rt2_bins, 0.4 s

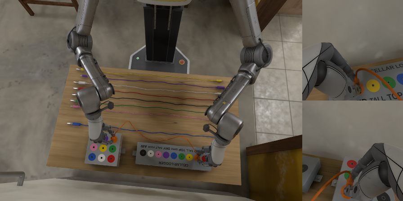R 717 -170 103, 7 41 -91, 99 -17 0, 5, tips 16 36 135, 18 65 136, 7 48 68, -11 46 60. L 762 233 74, 7 -40 -91, -98 -18 0, 3, tips 16 -37 134, 17 -63 136, 7 -49 68, -11 -47 60. Base. Camera 829 27 1045, -31 -4 -95, -10 99 -1

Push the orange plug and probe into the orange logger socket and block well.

0 128 129 128 116 129 128 230 128 125 128 127 130 127 128 127 135 128 125 133 127 127 128 139 131 128 234 128 131 128 127 125 127 128 129 135 128 130 134 128 128 128
